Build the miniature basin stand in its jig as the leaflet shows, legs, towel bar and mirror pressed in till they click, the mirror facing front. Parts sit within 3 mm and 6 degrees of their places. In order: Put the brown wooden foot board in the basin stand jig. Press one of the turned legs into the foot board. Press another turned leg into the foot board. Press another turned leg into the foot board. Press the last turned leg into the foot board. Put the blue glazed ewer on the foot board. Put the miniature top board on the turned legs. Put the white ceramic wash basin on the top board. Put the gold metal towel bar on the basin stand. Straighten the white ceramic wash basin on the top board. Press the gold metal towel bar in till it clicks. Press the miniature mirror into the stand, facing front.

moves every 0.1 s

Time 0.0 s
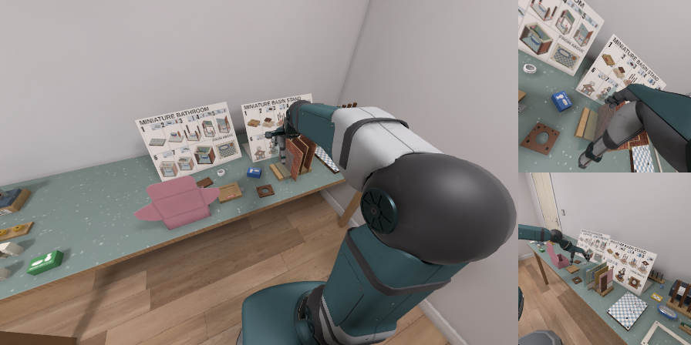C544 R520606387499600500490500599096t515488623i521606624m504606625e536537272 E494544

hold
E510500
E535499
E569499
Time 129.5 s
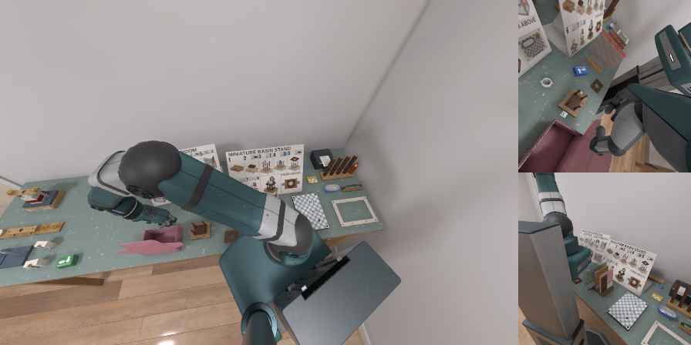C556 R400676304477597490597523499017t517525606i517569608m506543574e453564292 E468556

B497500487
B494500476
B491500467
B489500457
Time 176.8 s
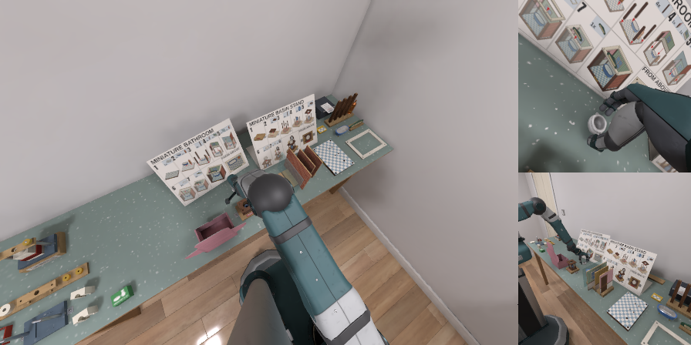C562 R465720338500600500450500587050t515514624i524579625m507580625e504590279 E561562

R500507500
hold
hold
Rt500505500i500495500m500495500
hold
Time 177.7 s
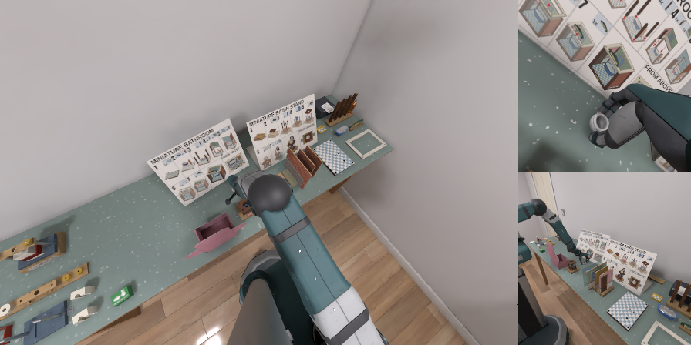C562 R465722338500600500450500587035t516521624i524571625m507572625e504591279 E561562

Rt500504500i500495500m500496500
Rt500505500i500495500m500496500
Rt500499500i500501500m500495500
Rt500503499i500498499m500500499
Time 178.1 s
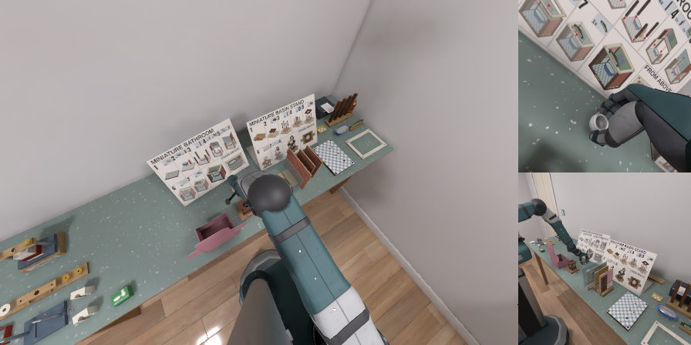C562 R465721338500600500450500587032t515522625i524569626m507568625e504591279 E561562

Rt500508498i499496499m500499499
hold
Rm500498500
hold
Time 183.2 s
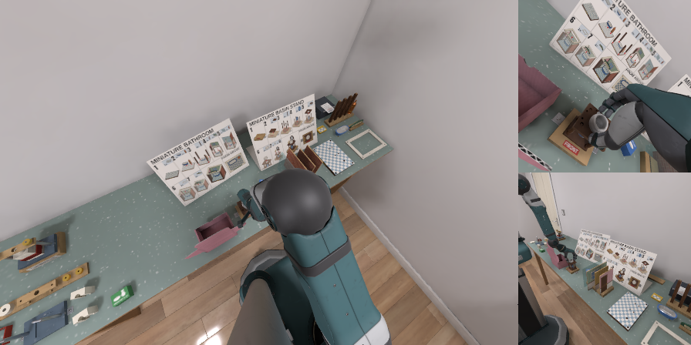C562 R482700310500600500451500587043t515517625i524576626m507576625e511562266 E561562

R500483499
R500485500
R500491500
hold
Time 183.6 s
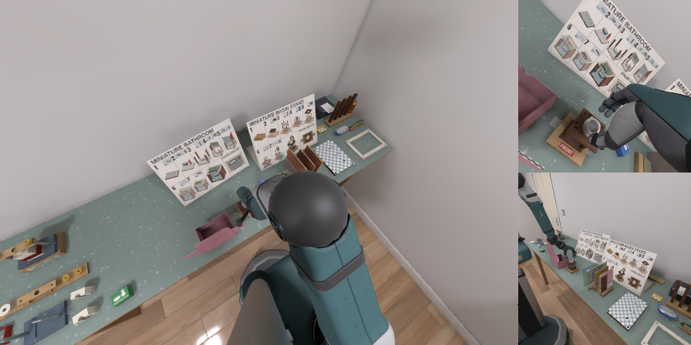C562 R482694310500600500451500587043t515517625i524576626m507576625e513557263 E561562

hold
R500500500
hold
Rt500497501i499504501m499496498
Rt500488501i497514501m498480487
Rt500478500i495520500m499473471
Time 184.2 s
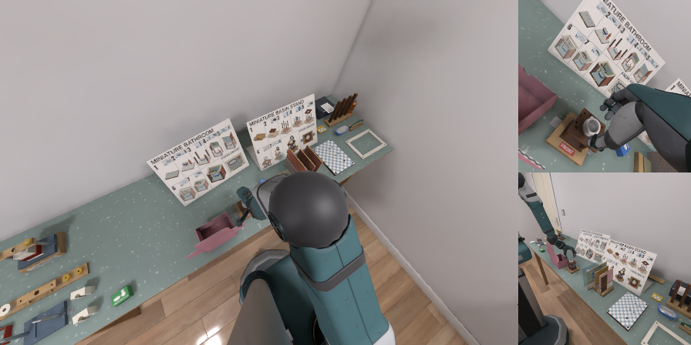C562 R482694310500600500451500587049t515510626i522586627m505562616e513557263 E561562

Rt500476498i494523498m501475457
Rt500482497i494516497m502487469
hold
Rm500499494
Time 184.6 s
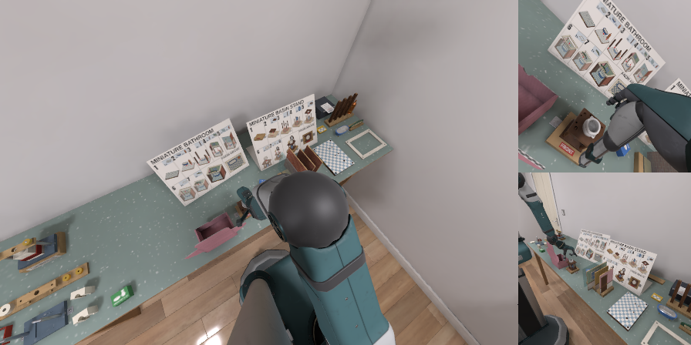C562 R482694310500600500451500587071t515488623i515606624m506543579e513557263 E561562

Rm500500495
R500498500t500510502i500495502m500501496
R500487500t500516501i500489502
R500476500t500515498i500489501
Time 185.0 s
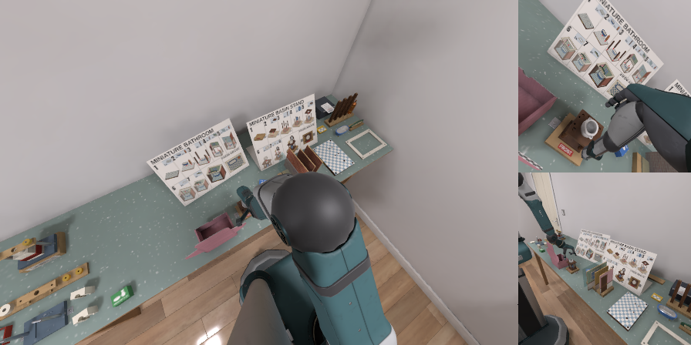C562 R482690310500600500451500587055t515500624i515597626m506544574e514556262 E561562

R500473500t500511493i500488496
R500477500t501511486i500490491
R500487500t501510486i501487483
Rt501511489i501489486
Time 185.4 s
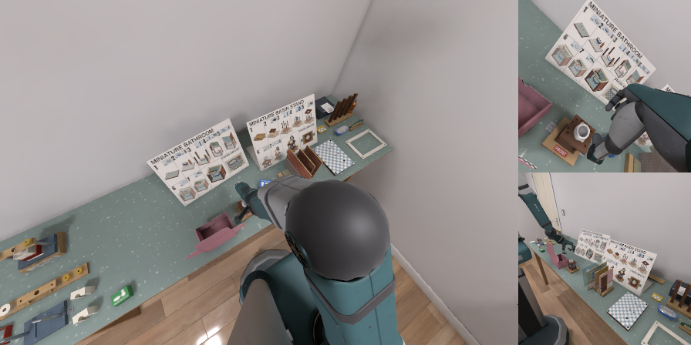C562 R482682310500600500451500587032t516515610i516579612m506544574e517549256 E561562

Rt501512495i501490492
Rt501515498i501490498
Rt501510499i501488500
Ri501490500 B502500502
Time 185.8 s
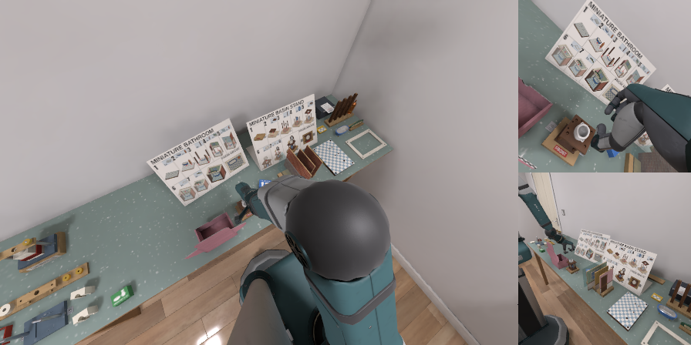C562 R482683310500600500451500587012t517529607i517568608m506544574e517549256 E561562

Ri501495500 B506500508
R501499500t500499500i500499499 B513500519
Rt500496500i501497499m500500499 B520501530
R501500500t500499500i500499500m499500500 B528501541
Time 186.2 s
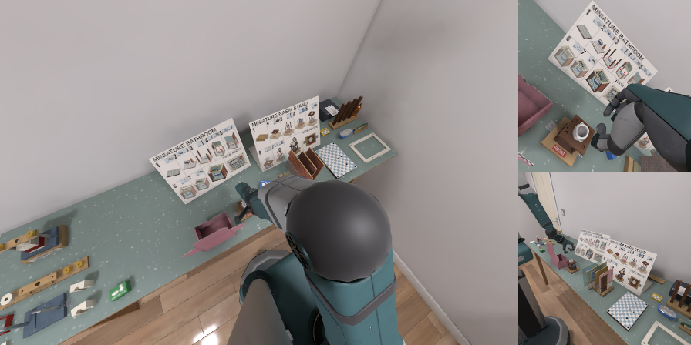C562 R482682310500600500451500587009t517528606i518562607m506544574e517549255 E561562

Ri500499500 B534502550
R500500500t500504499i500498499m500500498 B540503558
Rt500501500i500499500m501500500 B545503566
R499500500t500502499i500497499m500500499 B551504570
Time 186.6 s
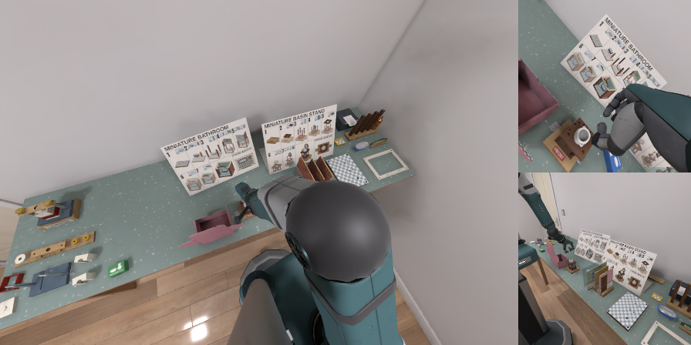C562 R482682310500600500451500587006t517531606i518561607m506544573e517549256 E561562

R500500500t500501500i500500501m500500501 B555505576
Rt500503499i500498499m500500499 B558505579
Rt500501501i500502501m500500501 B561506582
B563506584
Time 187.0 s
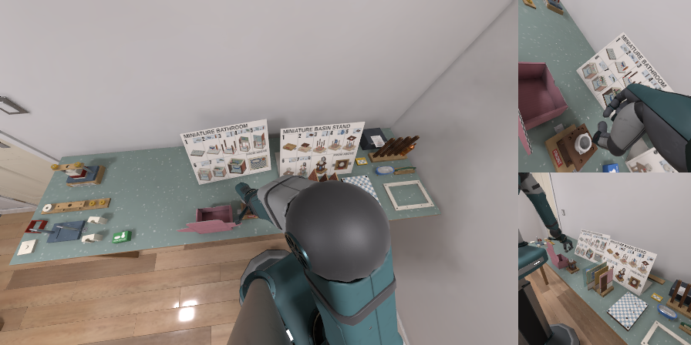C562 R482682310500600500450500587004t517533606i518561607m506543573e516549255 E561562

R500500500 B563506583
B563506582
B563506582
B562506579
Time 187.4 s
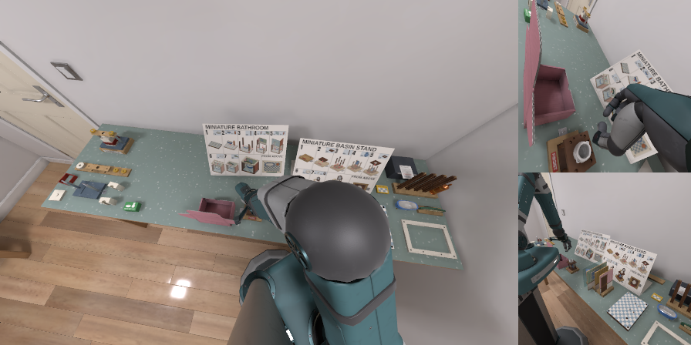C562 R482682310500600500450500587005t517533606i518562608m506543574e516549255 E561562

B560505575
B556505571
B553505567
B548504561
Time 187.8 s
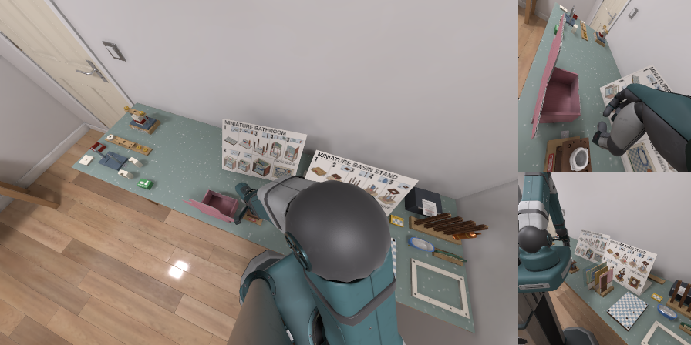C562 R482682310500600500450500587005t517533606i518562608m506543574e516549255 E561562

R500500500 B542503552
B537503546
B531503539
R500500500 B524502529
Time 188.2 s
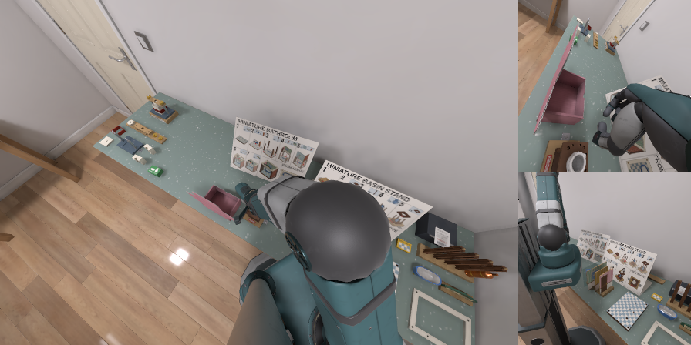C562 R482682310500600500450500587005t517533606i518562608m506543574e516549255 E561562

B517502518
B510501510
R500500500
hold
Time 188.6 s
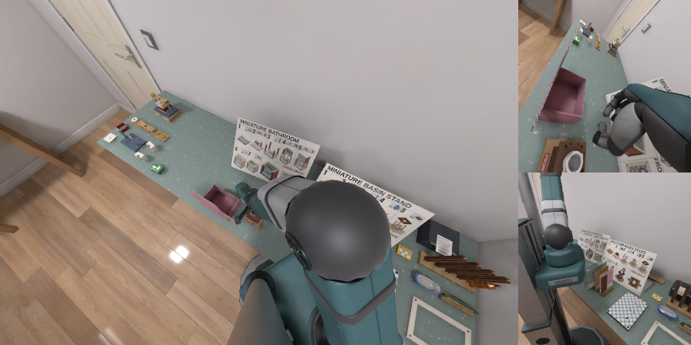C562 R482682310500600500451500587005t517533606i518562608m506543574e517549256 E561562

hold
hold
hold
hold
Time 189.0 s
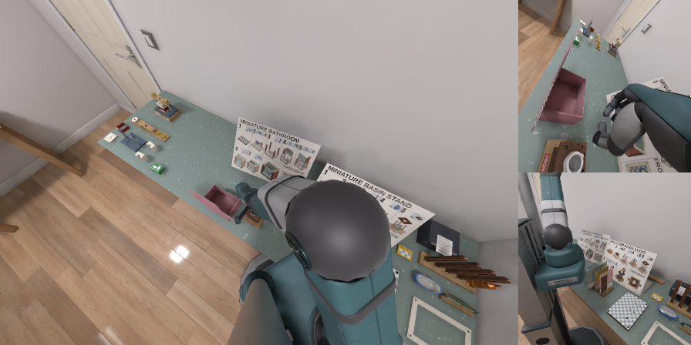C562 R482682310500600500451500587005t517533606i518562608m506543574e517549256 E561562

hold
hold
hold
R512495502500499497500 B500500500
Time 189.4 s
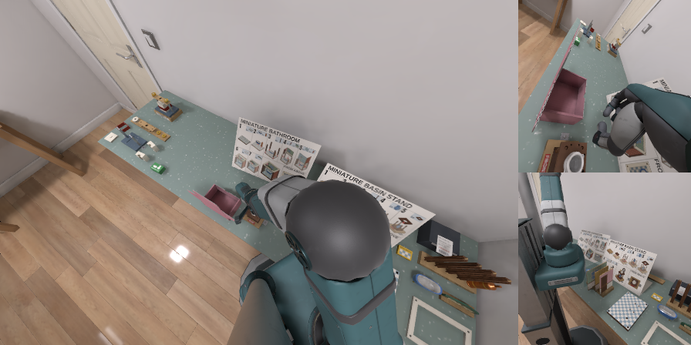C562 R482682310500600500450500587005t517533606i518562608m506543574e517549256 E561562

R525491504501499495500
R537486505501498492500
R545483507500497490500
R550482508500497489500
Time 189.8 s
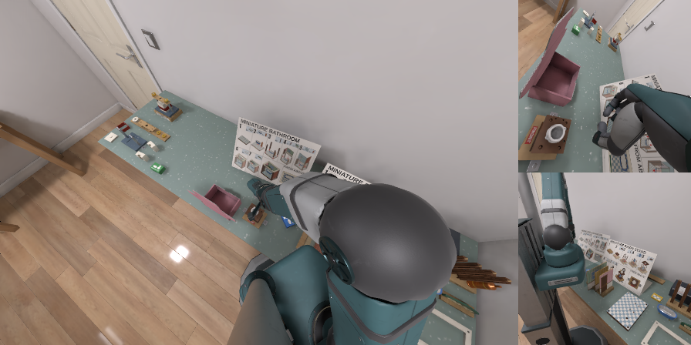C562 R499676313512599501448505585005t517532606i518562608m506543574e525545253 E561562

R552481508499497489500
R553481508499498489500
R553481509498498490500
R554481509498497490500
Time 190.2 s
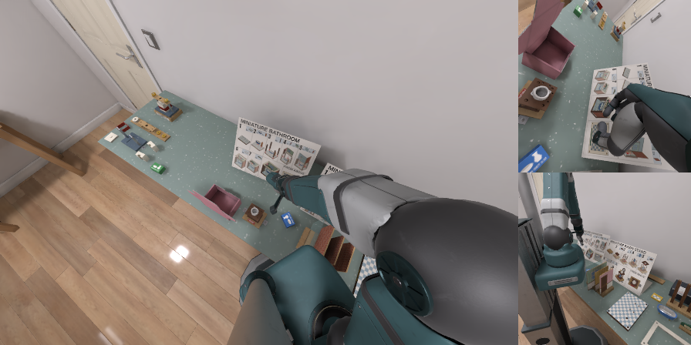C562 R520668316526597500446514583005t517532606i518562608m506543574e535539247 E561562

R554481509497497490500
R554482509497497491500
R555481509496497491500
R555481509496497491500
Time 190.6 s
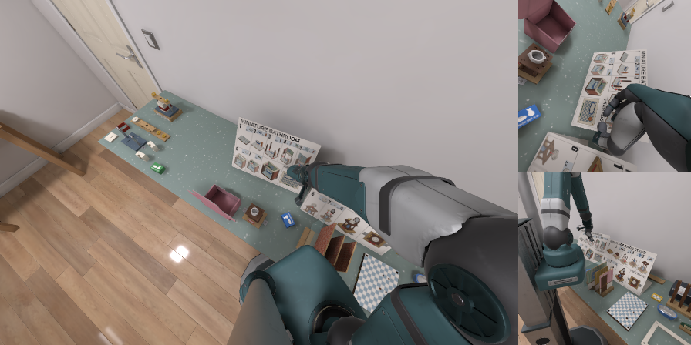C562 R542660319539592497445525580005t517532606i518562608m506543574e542537243 E561562

R555481509496497492500
R555482509496496492500
R556482509495496492500
R556484509494495493500
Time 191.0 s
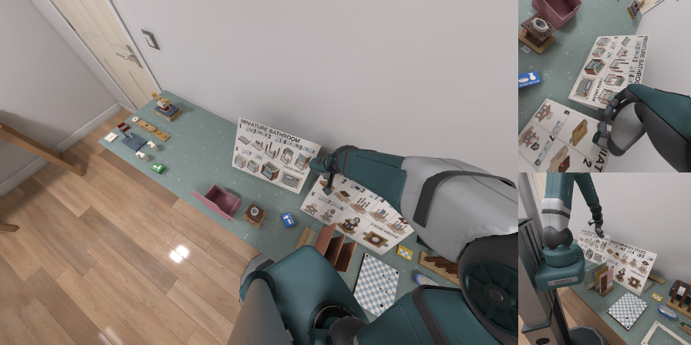C562 R564652322548587494444536575005t517532606i518562608m506543574e548536241 E561562

R557488508494495493500
R558494508494494494500
R558498508494493494500
R554503508494493495500
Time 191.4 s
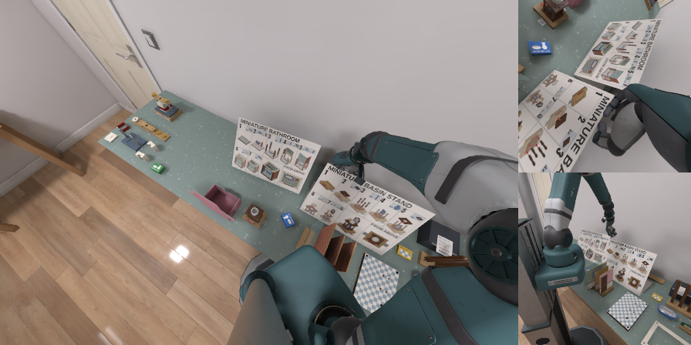C562 R587650326556582491441548565005t517532606i518562608m506543574e555539246 E561562

R549507507495493496500
R545511506495493496500
R543515505495493497500
R541518504495493497500
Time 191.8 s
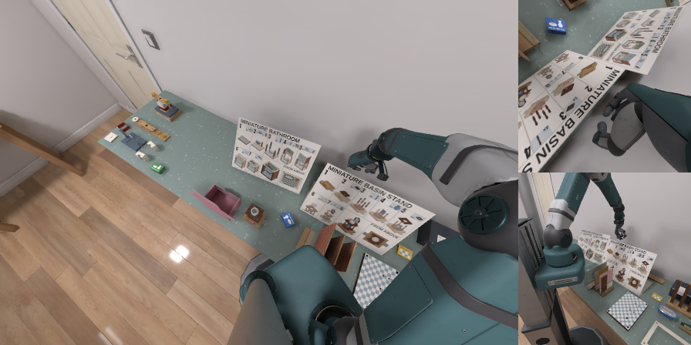C562 R605655328561579490437555555005t517532606i518562608m506543574e563545253 E561562

R539521505496493497500
R537523504496492498500
R536525504496492498500
R535526504496492498500
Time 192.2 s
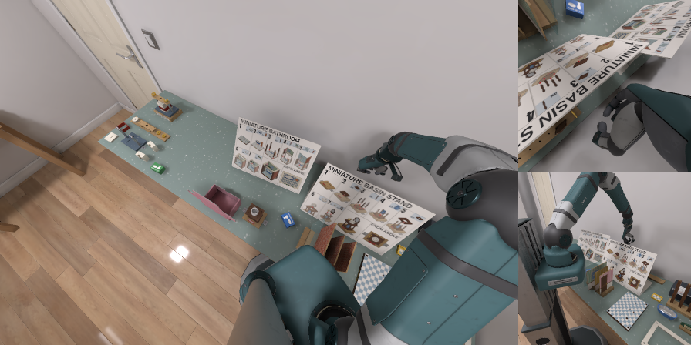C562 R620665330564576492433560544005t517532606i518562608m506543574e572554261 E561562

R534526504496492499500
R534526504496492499500
R533525504497492499500
R527521504498493499500
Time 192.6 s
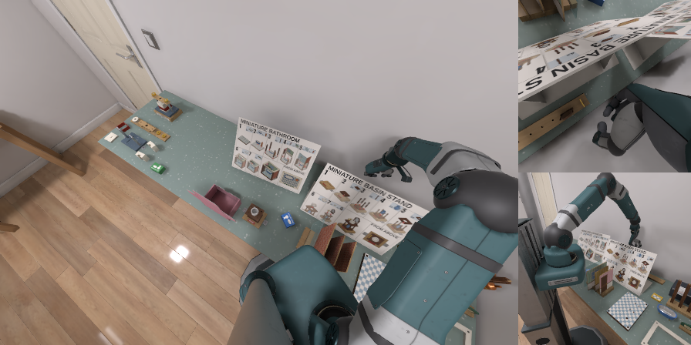C562 R634676332566575495430563533005t517532606i518562608m506543574e581566267 E561562

R520515502498495499500
R511508501
hold
hold
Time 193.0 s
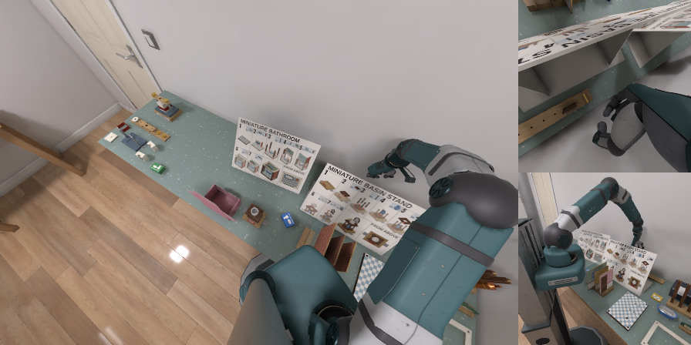C562 R638679333566575497429564529005t517532606i518562608m506543574e585571269 E561562

R499499499500500500500
hold
R500500500
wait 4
R501513501499500501500
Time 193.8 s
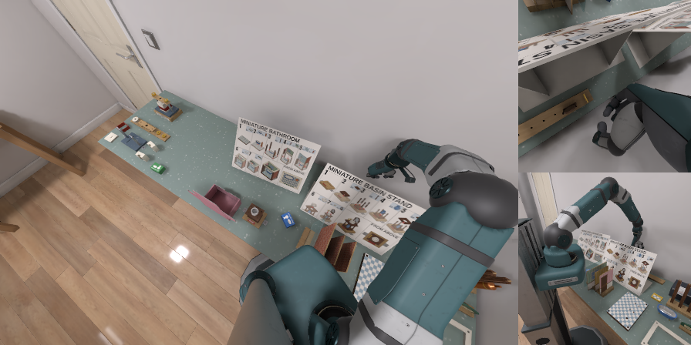C562 R638679333566575497429564529005t517532606i518562608m506543574e585571269 E561562

R502527503498500501500
R503538505498500502500
R503541505498500502500
R502541503498501502500
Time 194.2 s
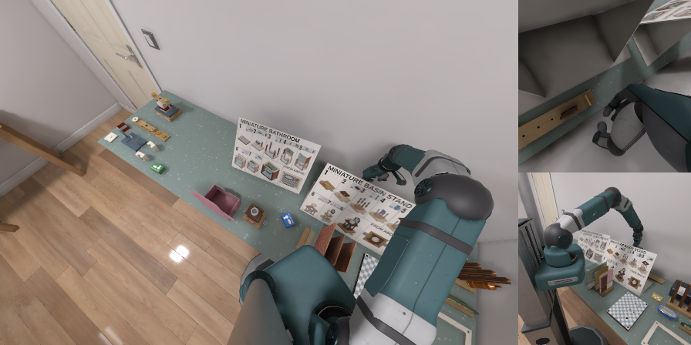C562 R639693334564576494427563527005t517532606i518562608m506543574e588582274 E561562

R501538502498503502500
R499532499499505501500
R497527496500507501500
R496521495500508501500
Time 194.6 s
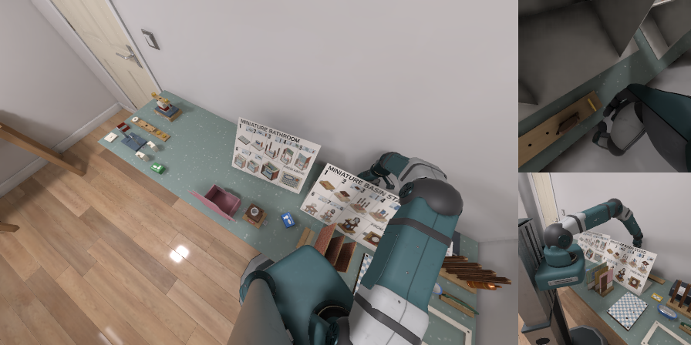C562 R639707334562578488428562531005t517532606i518562608m506543574e590594277 E561562

R496517495500507501500
R498509498
hold
hold
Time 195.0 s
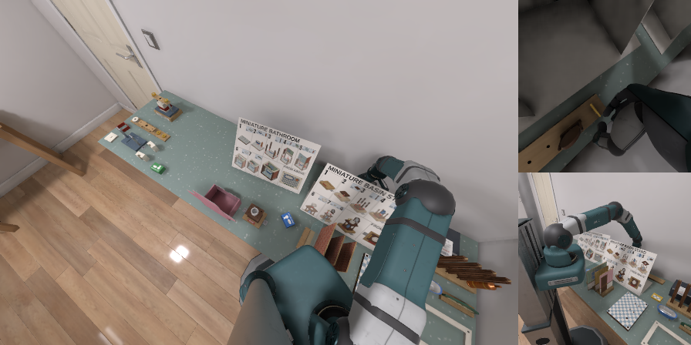C562 R638712333560578484430561536005t517532606i518562608m506543574e591597278 E561562

R500499500500501500500
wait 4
R501500500
hold
hold
hold
